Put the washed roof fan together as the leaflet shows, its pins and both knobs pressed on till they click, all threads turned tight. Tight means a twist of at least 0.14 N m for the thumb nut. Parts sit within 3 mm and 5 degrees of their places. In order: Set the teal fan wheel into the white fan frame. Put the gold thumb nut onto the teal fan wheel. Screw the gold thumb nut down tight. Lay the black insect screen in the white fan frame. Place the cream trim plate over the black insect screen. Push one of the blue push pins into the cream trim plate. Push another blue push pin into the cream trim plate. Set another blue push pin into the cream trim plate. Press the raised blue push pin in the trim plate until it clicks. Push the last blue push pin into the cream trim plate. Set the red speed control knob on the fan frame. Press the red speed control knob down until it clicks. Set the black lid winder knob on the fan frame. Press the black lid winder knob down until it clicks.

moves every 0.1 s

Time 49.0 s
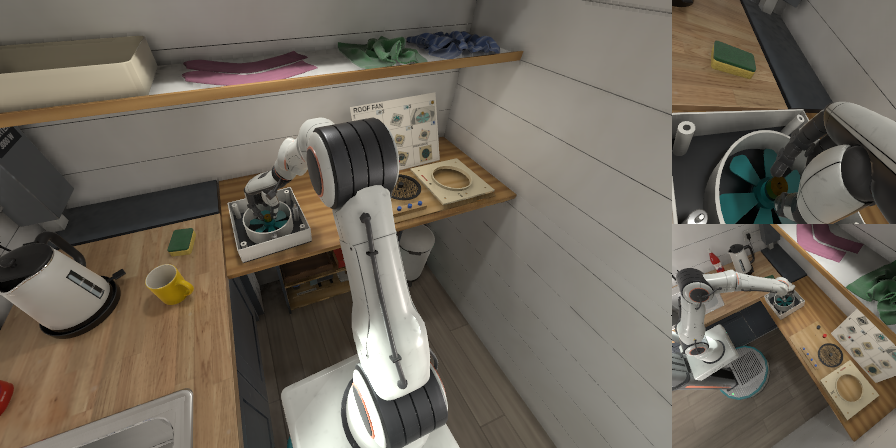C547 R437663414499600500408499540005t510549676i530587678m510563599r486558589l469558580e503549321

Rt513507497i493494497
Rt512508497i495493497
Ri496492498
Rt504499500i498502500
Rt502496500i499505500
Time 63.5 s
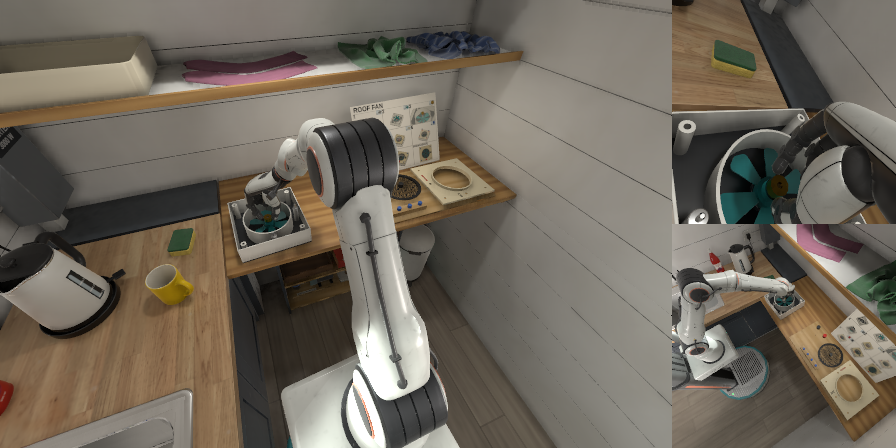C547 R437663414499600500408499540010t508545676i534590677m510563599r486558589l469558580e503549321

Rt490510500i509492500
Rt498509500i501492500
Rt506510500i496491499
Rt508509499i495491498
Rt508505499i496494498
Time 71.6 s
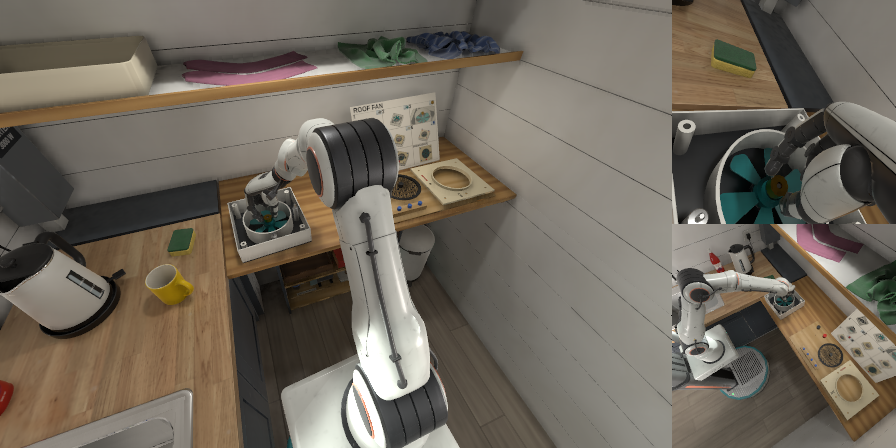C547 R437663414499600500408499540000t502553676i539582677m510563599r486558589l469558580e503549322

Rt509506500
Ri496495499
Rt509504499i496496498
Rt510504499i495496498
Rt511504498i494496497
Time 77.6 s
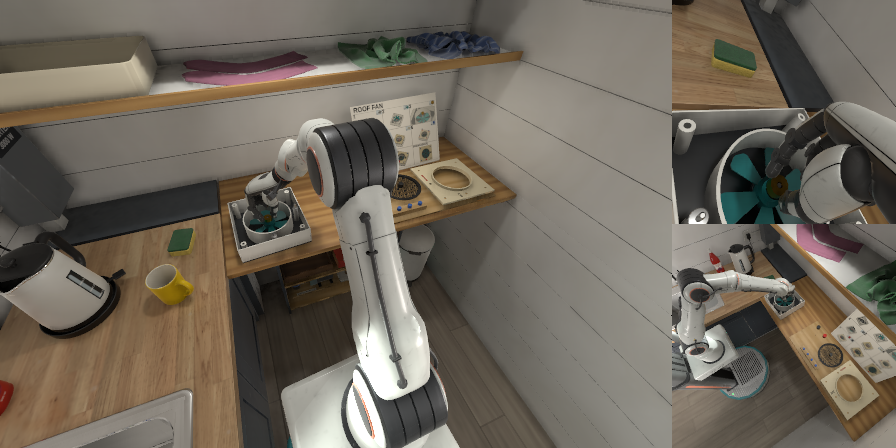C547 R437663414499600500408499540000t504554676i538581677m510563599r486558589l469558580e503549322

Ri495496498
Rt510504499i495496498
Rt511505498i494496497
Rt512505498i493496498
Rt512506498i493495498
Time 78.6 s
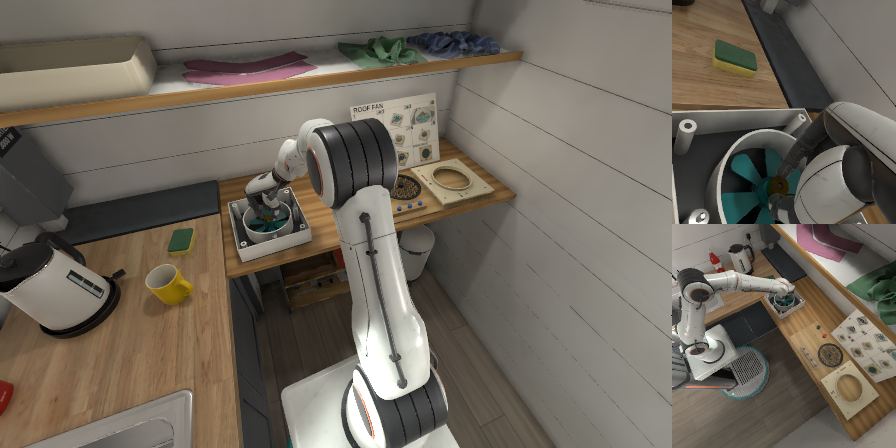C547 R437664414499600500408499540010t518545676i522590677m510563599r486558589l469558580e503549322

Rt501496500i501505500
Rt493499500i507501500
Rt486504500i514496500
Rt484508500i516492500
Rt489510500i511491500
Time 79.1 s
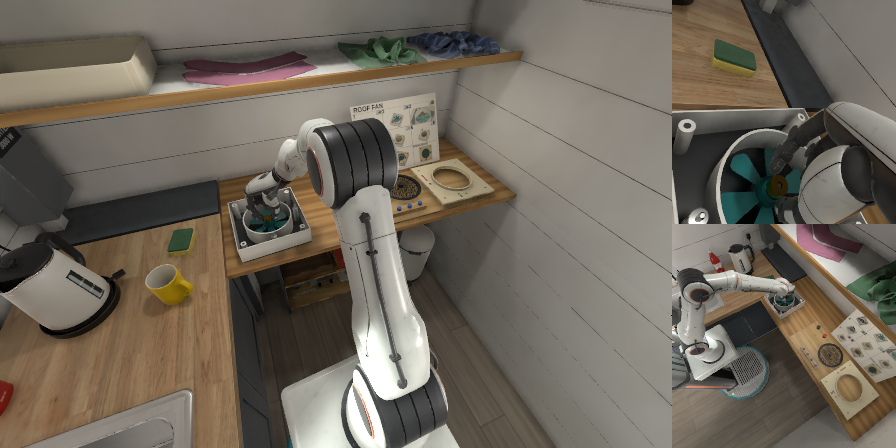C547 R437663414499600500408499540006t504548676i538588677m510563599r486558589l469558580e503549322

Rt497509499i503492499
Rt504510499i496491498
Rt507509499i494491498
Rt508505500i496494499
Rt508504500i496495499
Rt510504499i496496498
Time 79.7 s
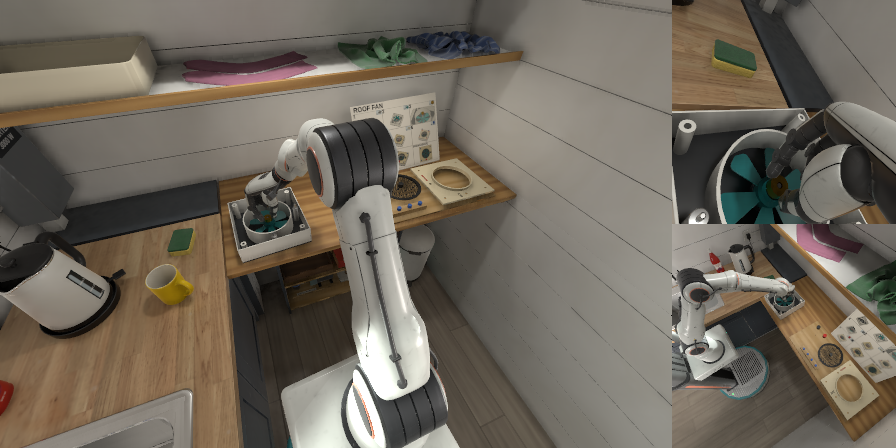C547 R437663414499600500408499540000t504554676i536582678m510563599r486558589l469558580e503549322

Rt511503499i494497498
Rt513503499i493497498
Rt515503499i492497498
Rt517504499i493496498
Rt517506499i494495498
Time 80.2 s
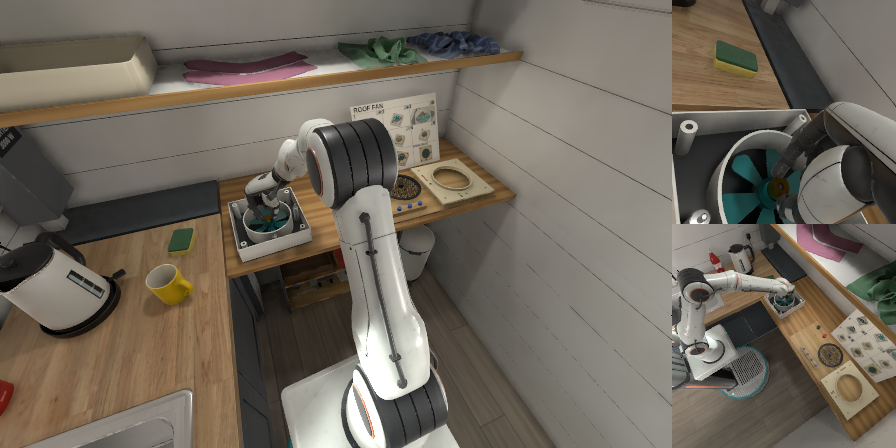C547 R437663413499600500408499539003t506550675i529586678m510563599r486558589l469558580e503549322

Ri495494498
Rt510506499i498494498
Rt508500500i499499499
Rt508494500i499504499
R500499497t508494501i500505500
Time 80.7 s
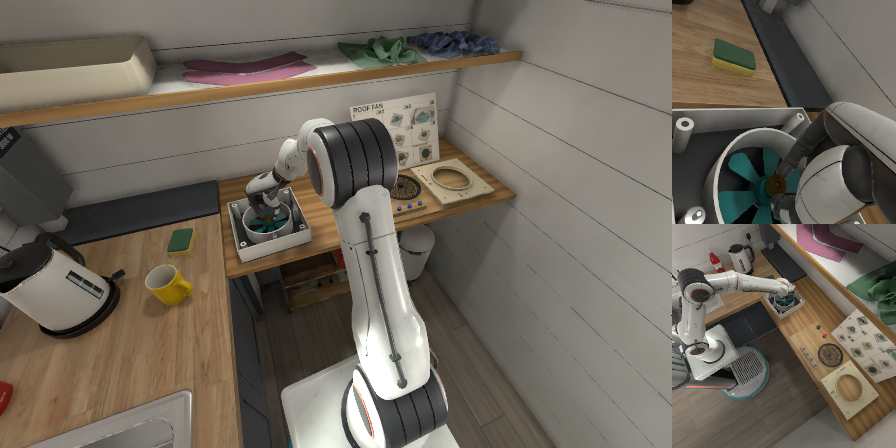C547 R437663414499600500408499540010t517546676i522590677m510563599r486558589l469558580e503549322

Rt504496500
Ri500502500
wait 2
Ri499499500m500499502r500500501
Rt501499501i499499501m499500503r500499504l500499502
Rm499500503r500498505l500500502
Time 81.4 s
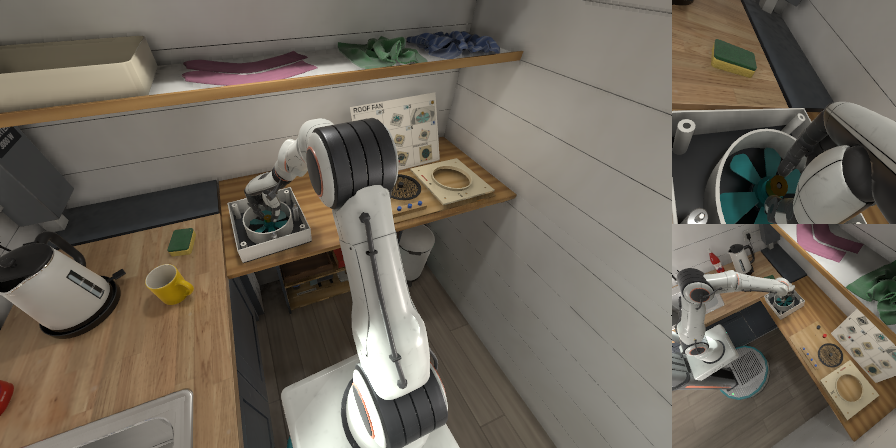C547 R437663414499600500408499540015t521542676i522593677m509563601r486558590l469557580e503549322

Rm499500503r500499504l500500502
R500501500m500500503l501500502
R500503500
Rm500500502l501499501
Rm500499502l500499501
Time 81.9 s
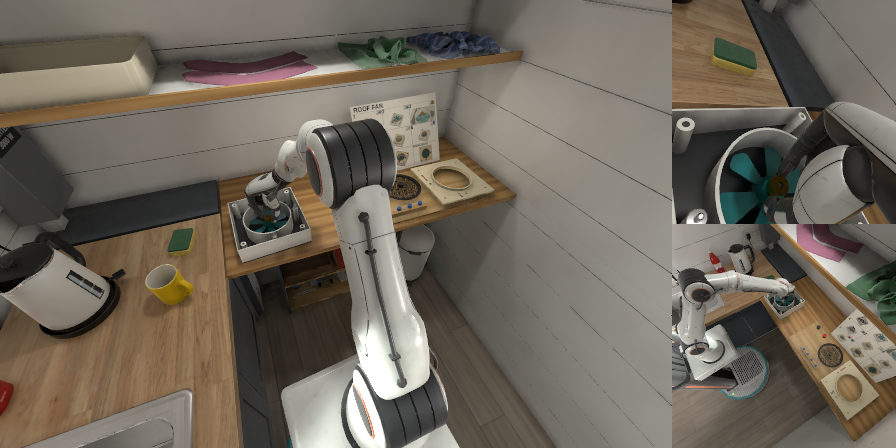C547 R437665414499600500408499540015t521541677i522593678m509563604r486557594l470557583e503550322

hold
hold
Rl501499501
hold
R502499499
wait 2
Rt500501500
Rt500506500i500495500
hold
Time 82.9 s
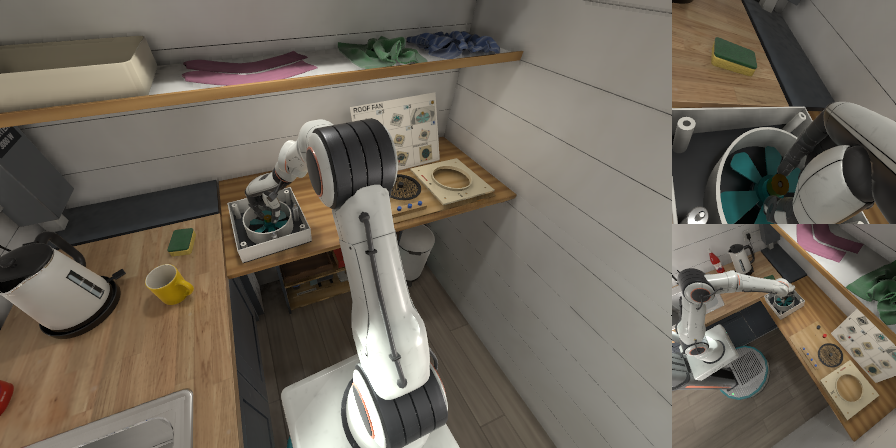C547 R437664414499600500408499540013t521542677i522592678m509562606r486557594l470555585e503549322

Rt500506500i500495500
Rt500501499i500498499
Rt501511497i502488497m500500497r500500498l500500498
Rt502521493i504479493m500499495r500500496l501500496
Rt503528490i505473490r500500496
Rm500500495r500500496l501501496
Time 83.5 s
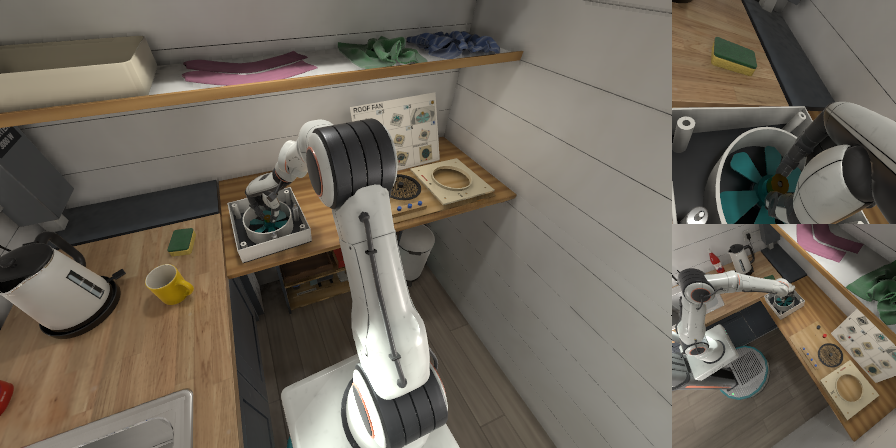C547 R437665414499600500408499540006t522547676i523588678m509561601r486557590l470555581e503550322

R501499499500502500500m500500495r500500496l501501496
R501499499500505500500r500500496
R501498499500506500500t502526491m500500496r500501496l500501497
R501498499500506500500m500500496r500501496l500501497
R501499499500507500500
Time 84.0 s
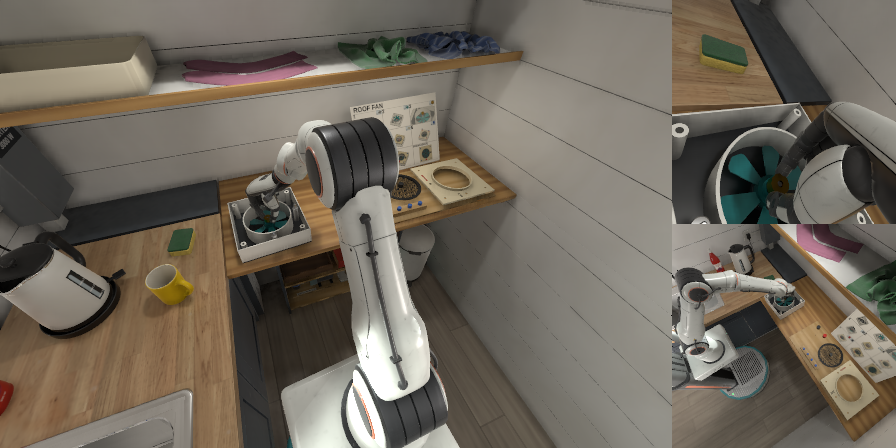C547 R437665414499600500412499547006t521547676i523588678m509561595r486557585l470557576e503548321

R501499499500507500500t504526491m500500496r499501496l500501497
R501498500501507499500
R501498500501507499500t506526491m500501497r499501497l500501498
R501498500500507500500m500502498r500502498l500501498
R501498500500507500500
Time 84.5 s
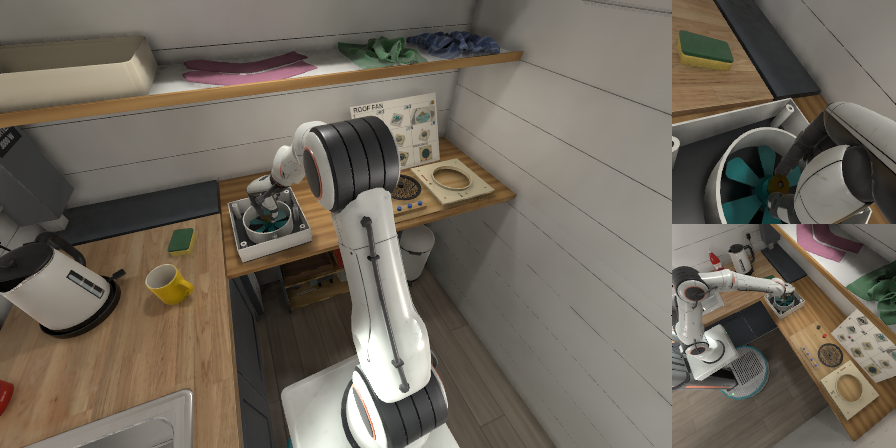C547 R437665414499600499420500560007t518547676i524587678m509563590r486559580l469559572e503547318

R501498500501506500500
R501498500501504500500t509527491m500501499r499502499
R502498500500503500500
R501499499500499500500
hold
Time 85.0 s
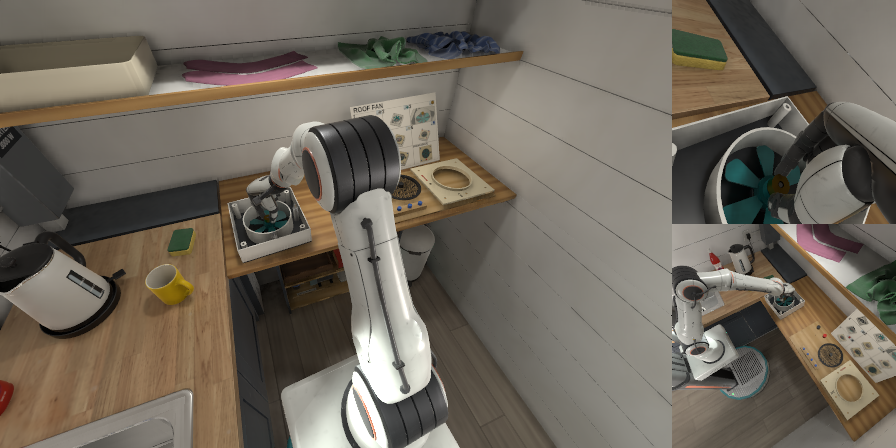C547 R437665414499600500421499562007t518547676i524587678m509564589r485561579l469559572e503546317

Rt511527491i502475491
R501499500500501500500
hold
Rt508518495i502483495
Rt502504499i501496499
R501498500t500499500i500501500
R501497500t500499500i500502500
R501494499t501499500i500502500
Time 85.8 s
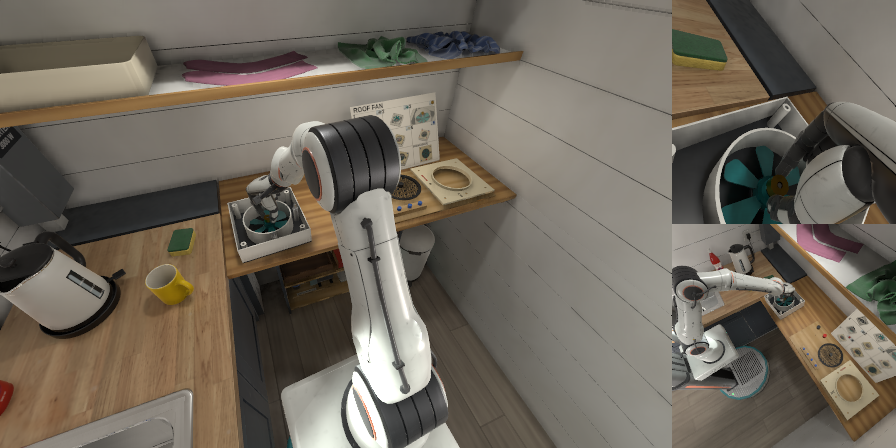C547 R437664414499600500422499562011t517544677i523589678m509564589r485561579l469559572e503546317

R501486499t500499500i500502500
R503478500t501493500i499506500m500499504r500499502l500499502
R510474503t502493500m500499508r501495505l501497507
R521477507501501499500t503495500i498503500m500499508r500497509l501498505
R536480515502501498500m499500509r500499505l502497505
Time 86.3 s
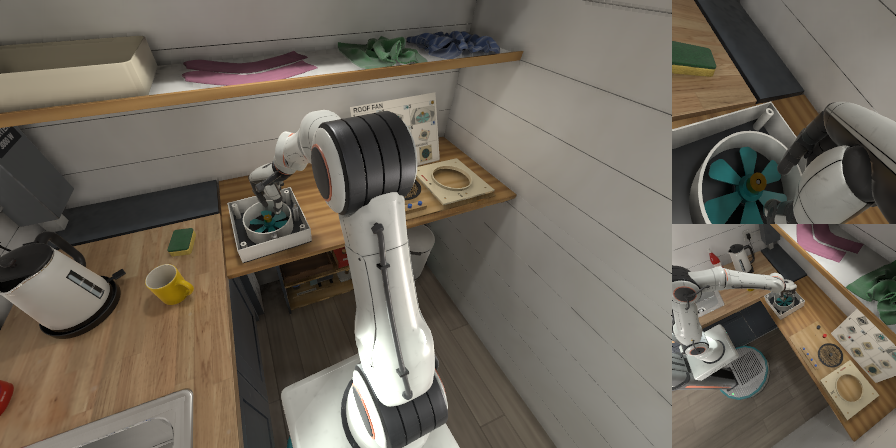C547 R443653417500600502422499563020t520538677i522596678m509563597r486557586l469557577e506543313

R548484520503501497500m499500504r500500504l501499506
R555488522503502497500t501500500m500500503r500500503
R557491523504502497500m500500503
R557494523504502496500r500500503l500500503
R557496523505502495500m500500503r500500503
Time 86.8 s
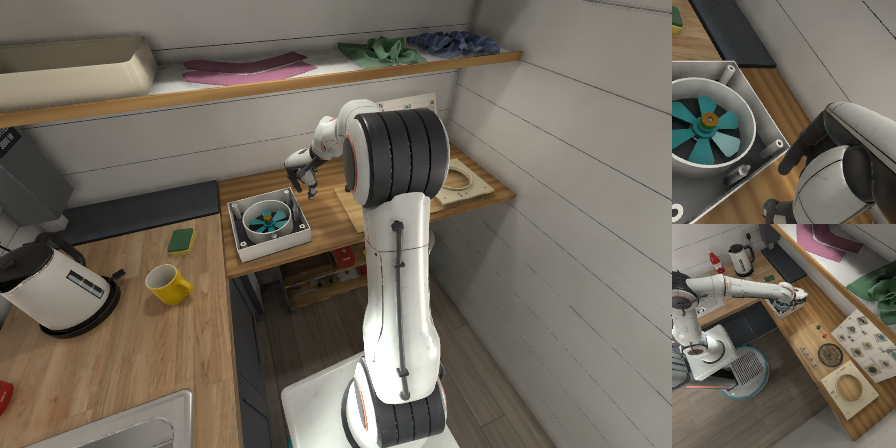C547 R472648430506599509424498565020t521538677i522596678m509562602r486557591l469555584e514542314

R556498523505502495500m500500503r500500503
R558498523505503494500r500500503
R557499523505503494500l501500500
R556499523506502494500m500500501r500500501
R556501522506502495500
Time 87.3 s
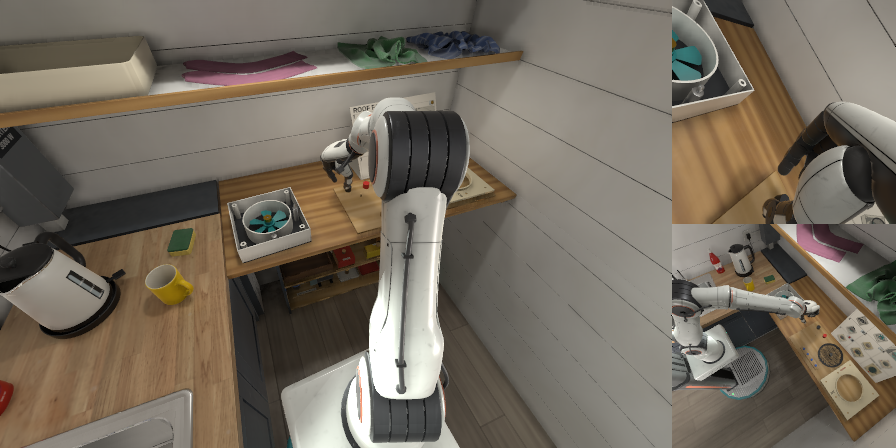C547 R504647444515597518427499568020t521538677i522595678m509562605r486557594l470555585e522544318

R556502522506503495500
R555503522506503495500
R556504523506503494500
R556505523506502495500
R555506523505502495500
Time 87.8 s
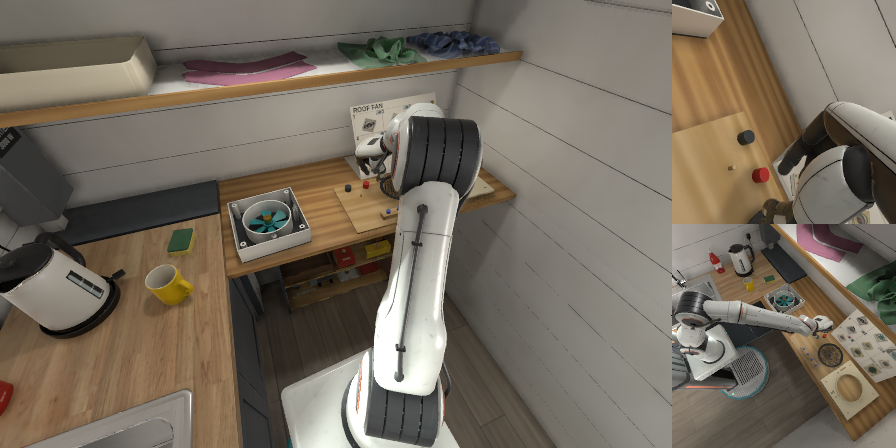C547 R535650457524594526430498571019t521538677i522595678m509562605r486557594l470555585e530549325

R555508523505502495500
R554510522505502496500
R552513521504502497500
R546515519504502497500
R530517513
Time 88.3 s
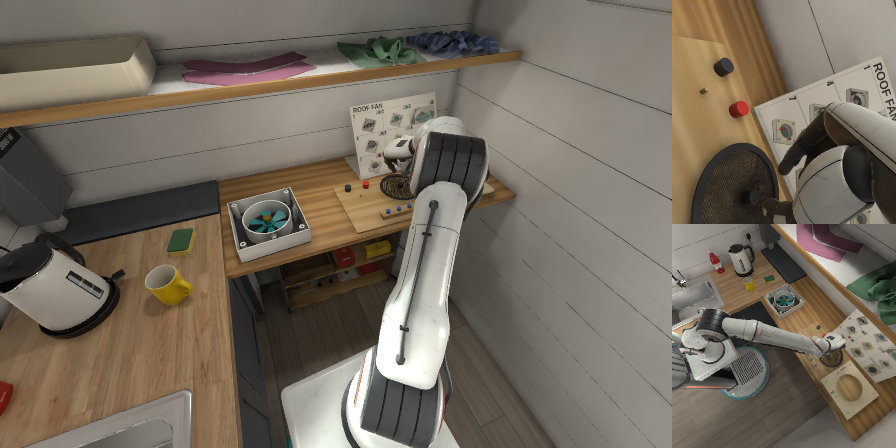C547 R562657469530590531432497574019t521538677i522595678m509562605r486557594l470555585e540560335

R515514506502501498500
R505507502
R500500500502500499500
hold
hold
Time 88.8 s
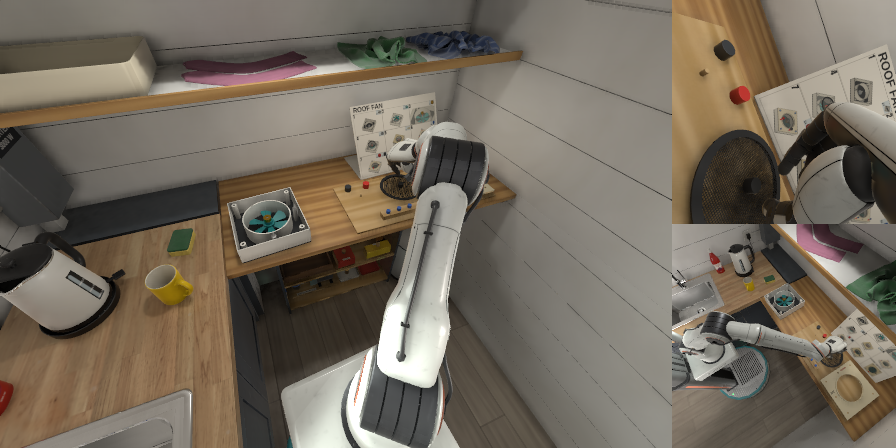C547 R565660471531589532433497574019t521538677i522595678m509562605r486557594l470555585e542563337

R497510498t500501500i500499500
R496520497499499499500t501507499i501493499m500500499r500500498l500500499
R496522497t500501500i500498500m500500501r499500500l501500500
R498516498t501507498i501492498m500500499r500500499l500500499
R500508498t500497500i499502500m499500501r500500501l500500501
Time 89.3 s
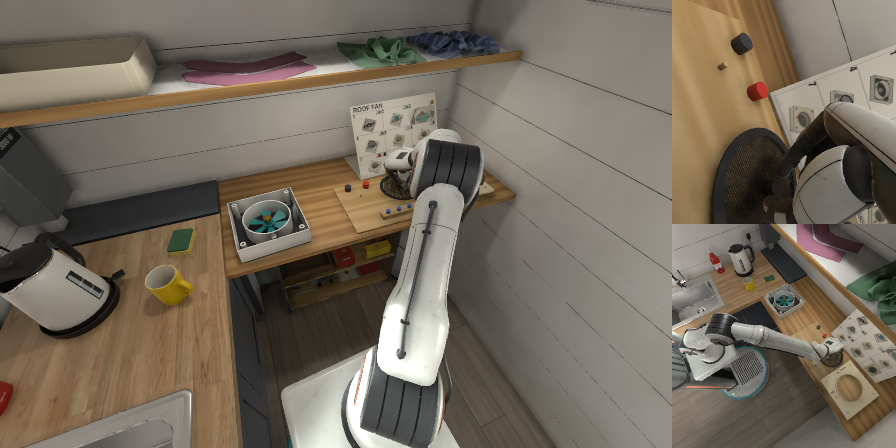C547 R564669470532589532432498573011t522543676i523590677m509562605r486557593l470555584e543566339

R500502499
Rt499496501
Rl501500500
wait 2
R499498498
R498498498
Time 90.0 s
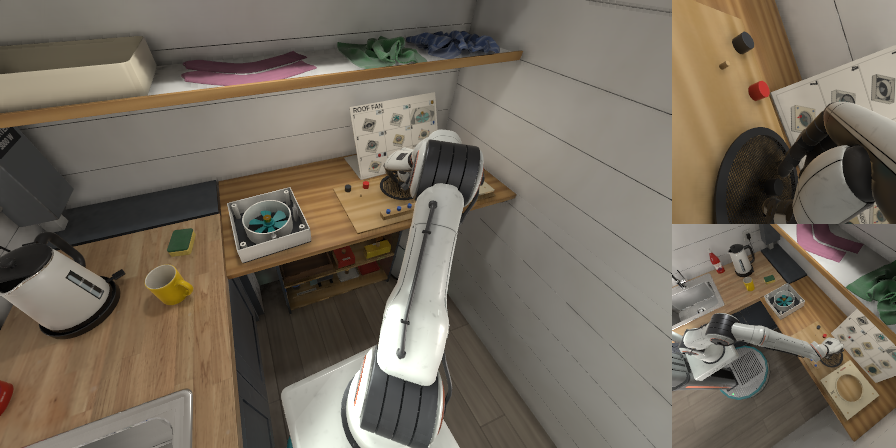C547 R563669470532589532432498573017t521539676i522592678m508562606r486557594l470555585e543566339

Ri500501500
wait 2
Rt500504500i500497500m499500500
hold
Rt500504500i501497500
Rt500504500i501497500
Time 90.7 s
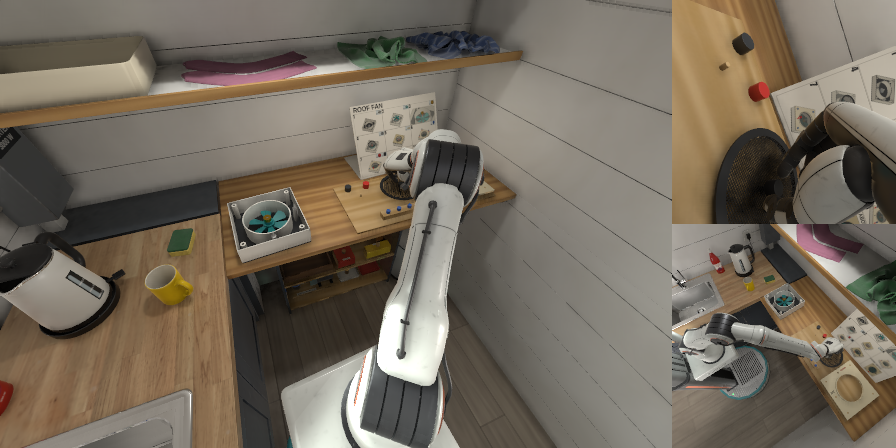C547 R563669470532589532432498573012t521543676i523590678m508562606r486557594l470555585e542566339

Ri501497500
Rt500503500m499500500
Rt500503500i501497500
Rt500503500i501497500
Rt500504500i500497500
Rt500502499i499499499m501500500
Rt500506498i499494498m501500497r500501497l500501497
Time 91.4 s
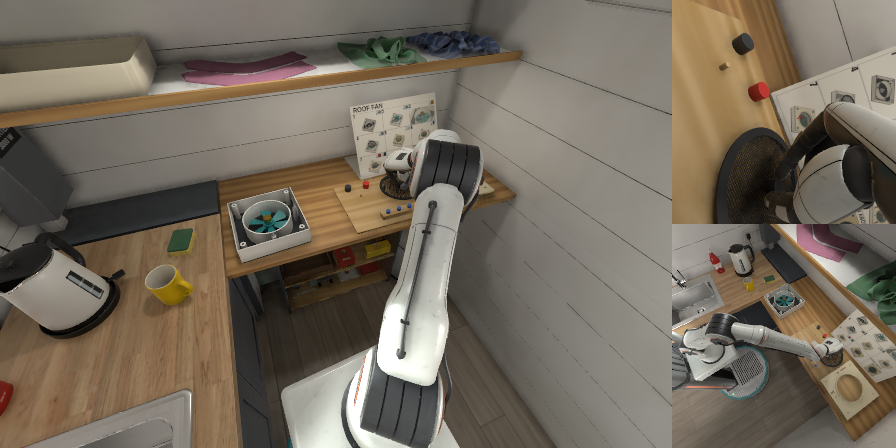C547 R563669470532589532432498573006t522548676i524587678m507562606r486557594l470555585e542566339

Rt501510497i500489497m501500495r500500496l501500496
R499493499t501512497i501488497r500500496l501501496
R498482498t501513496m501500495r500500496l501501496
R489473494501498500500t501514496i501488496m501500496r500500496l501501496
R475470488500496500500m501500496r500501496
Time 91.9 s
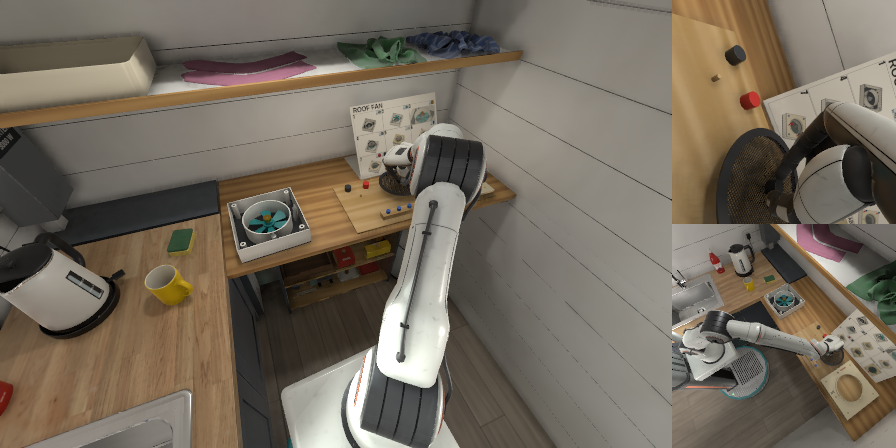C547 R560662469531589533430497572004t521549676i523585678m509562598r486557587l470557578e541562337

R461472482500495500500i501487496m500500496r500501496l500501497
R451473477500494500500t502514496m500500496r500501496l500500497
R447476474499493500500m500500496r499501496l500501497
R447479474499492500500m500500496r499501496l500501497
R445482474499490500500m500500496
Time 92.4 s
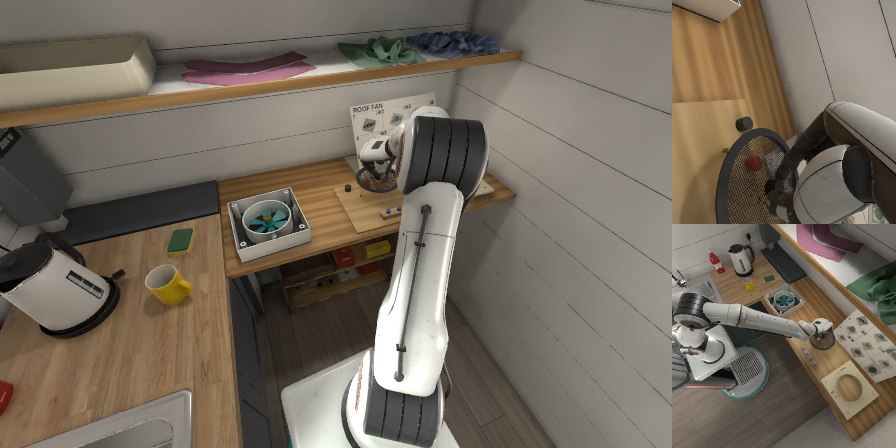C547 R534649457527589537422498562004t521548676i523585678m509562592r486558581l469558574e532549324

R444483474499490501500
R444484474499489501500m500502498r500502499l500501499
R444486473499489501500
R445488474499489501500
R445489474499489501500
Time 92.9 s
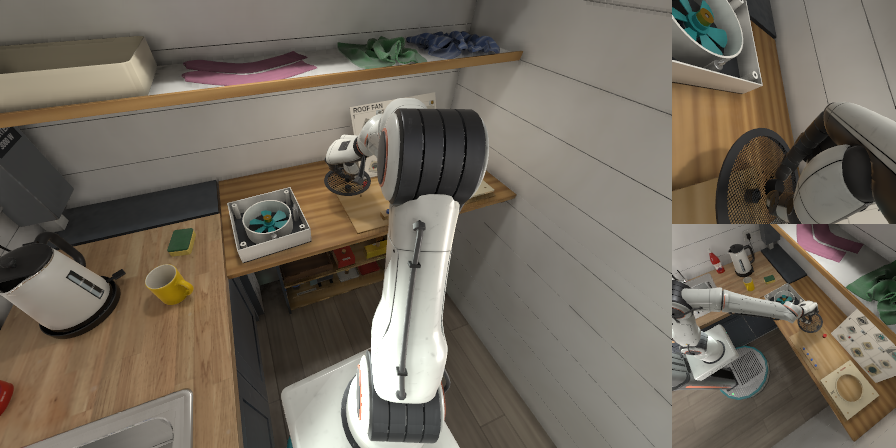C547 R504642443519589542411498546005t521549676i523585678m509564589r486560580l469559573e523541312

R444489473499488501500
R444490473499488501500
R444492474499489501500
R444495474499489501500
R444497474500489500500
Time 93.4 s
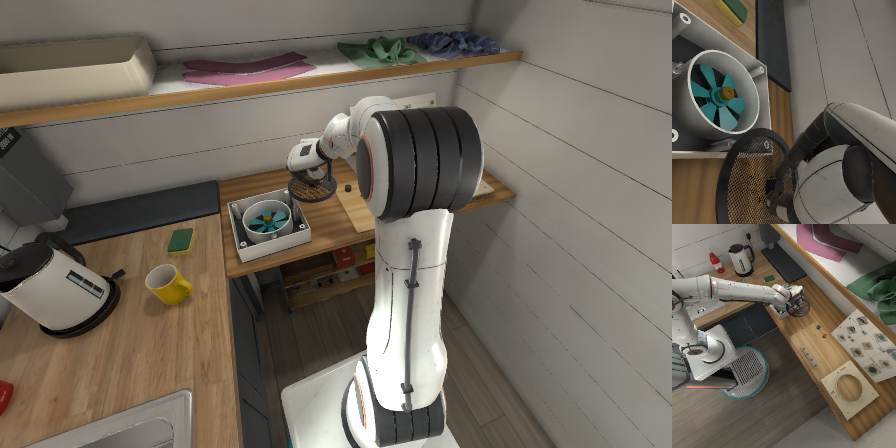C547 R473638429510589544404498527005t521549676i523585678m509564589r486560580l469559573e517538304

R445499474500490500500
R443502473500490501500
R444506474499491502500
R448514475499492501500t501514496r499501499
R454523478500493501500
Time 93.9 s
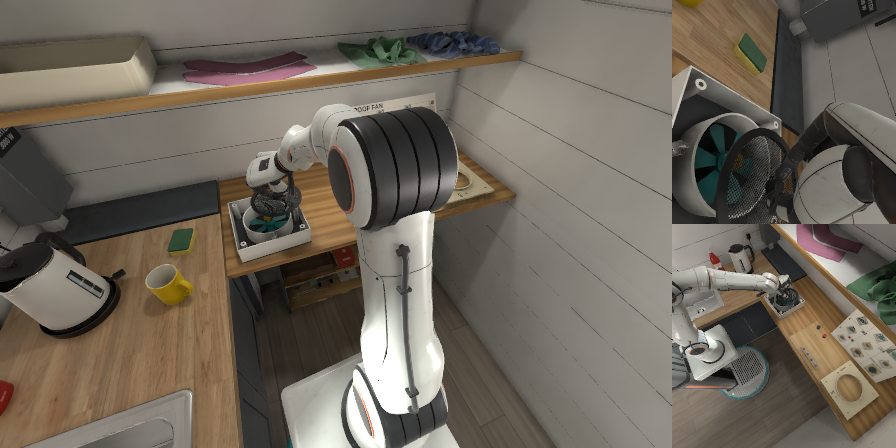C547 R443643416504589545401499511005t521549676i523585678m509564589r486561580l469560572e511537302

R466527483500494501500
R483525491
R494518497500498501500
hold
hold
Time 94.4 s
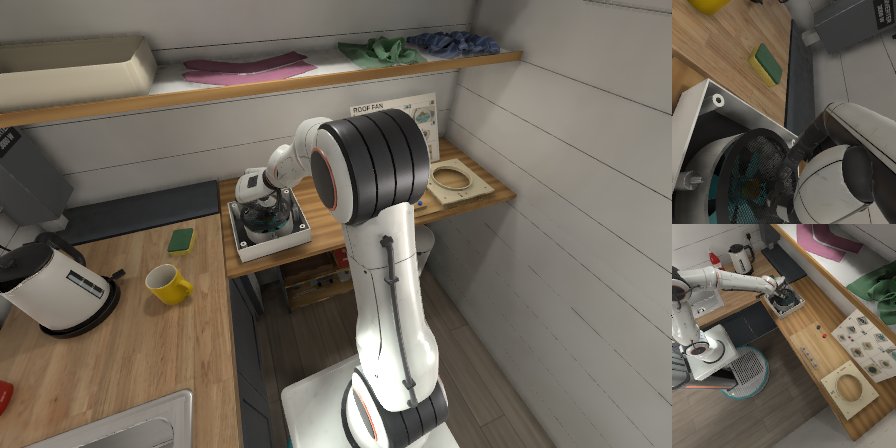C547 R436652412501589545400498506005t520549676i523585678m509564589r485561579l469560572e507540306

hold
R501500499500500501500
hold
hold
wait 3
R502499499
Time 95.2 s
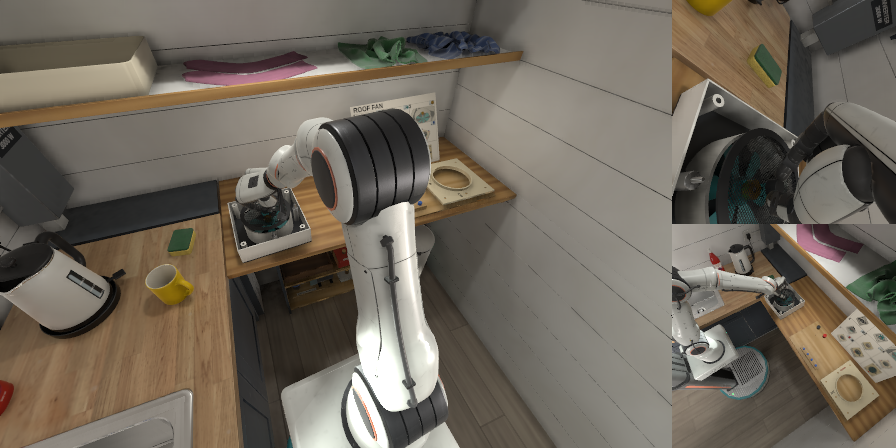C547 R436652412501589545400498506005t520549676i523585678m509564589r485561579l469560572e507540306

hold
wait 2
R502500499
R502502499499500500500
R502504499498500500500
R501504499
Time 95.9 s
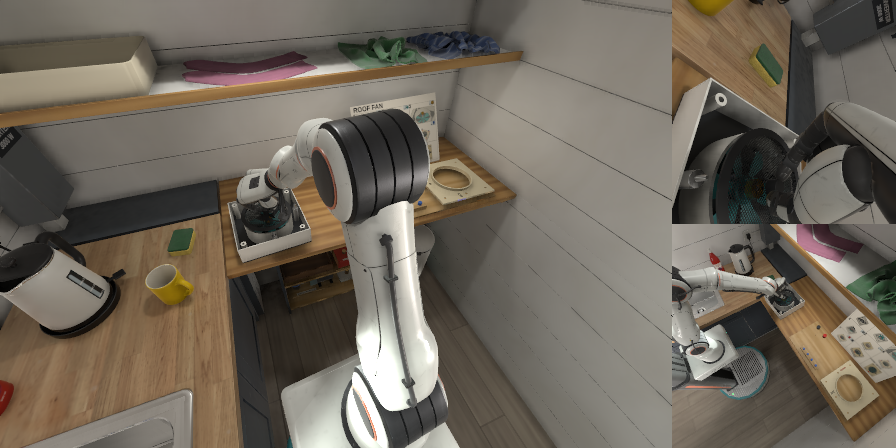C547 R436654412501590544400498506005t520549676i523585678m509564589r485561579l469560572e507540307

R501504499
R501504499
R501505499
R501505499
R502504499t500514496i502486495
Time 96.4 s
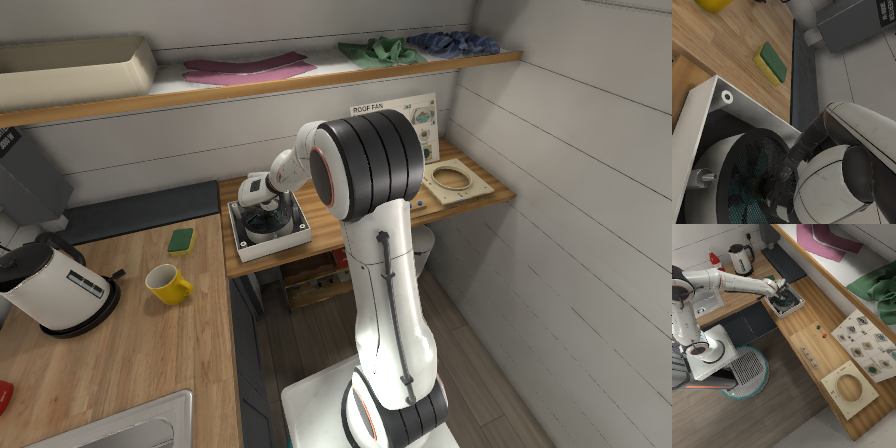C547 R437657412501590544400498506005t520549676i523585678m509564589r485561579l469560572e506541309

hold
R501499499
hold
hold
hold
hold
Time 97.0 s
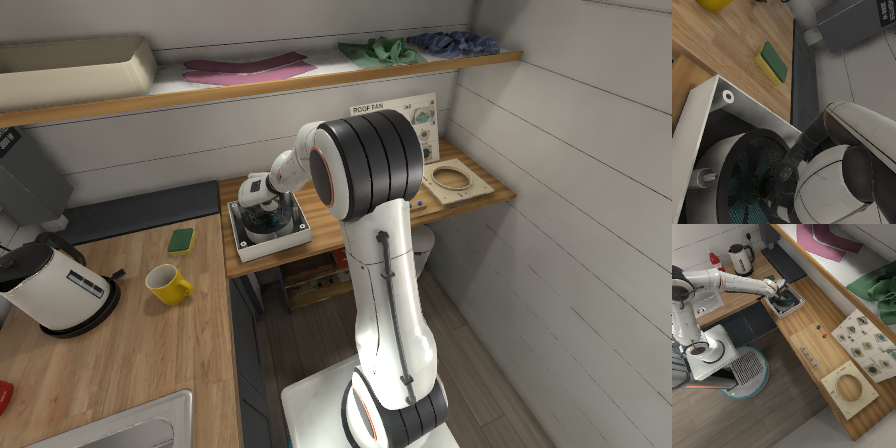C547 R437657412501590544400498506005t519548676i523585677m509564589r485561579l469560572e506541309

hold
R501498499t501509498i501492498
Rt500501500i500499500
R501497499t500499500i500501500
R501497499t500499500i500501500
R501497499t500498500i500502500
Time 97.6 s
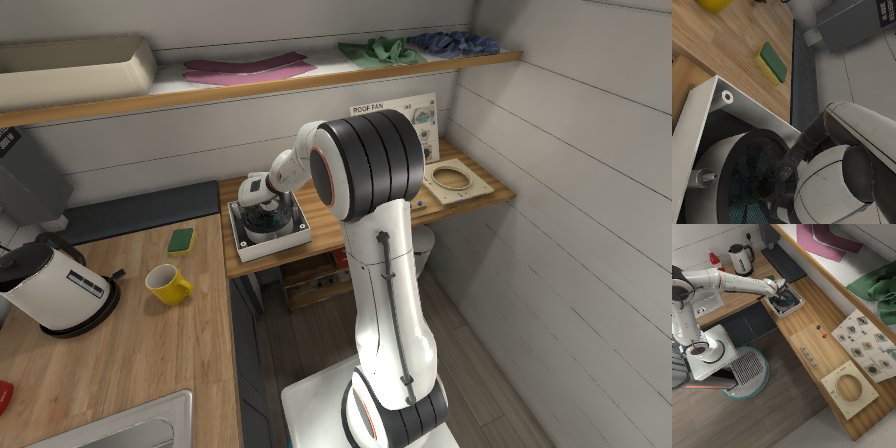C547 R437656412501590544400498506008t519546677i523586678m509564589r485561579l469560572e506541308

R501496499t500498500i499502500
R502490500t501491500i499508500m500498504r500498503l501498503
R506483500500501501500t502487500i499514500m500499505r500499505l500498504
R518481503500502501500t502483500i500518500m500498510r501496507l501497508
R533484507500503501500t501487500m500500507r500498508l500499505
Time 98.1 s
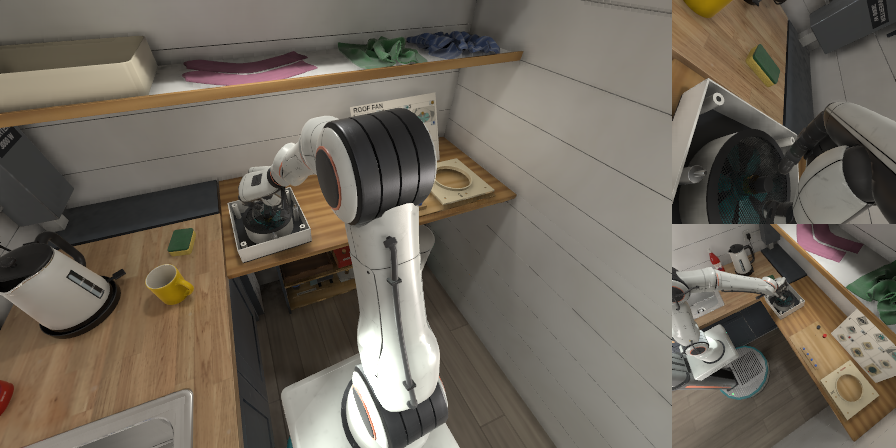C547 R440651413501590544400497508027t520534677i522601678m509563595r486559584l469557577e509539306

R547487510499505501500i500506500m499500508r500500506l501500504
R556490512499507501500m499500506r500500506l501500502
R560493513499508501500r500500503l501500502
R560495512499509501500r500500503l500500502
R560496512499510501500m500500501r500500502l500500502
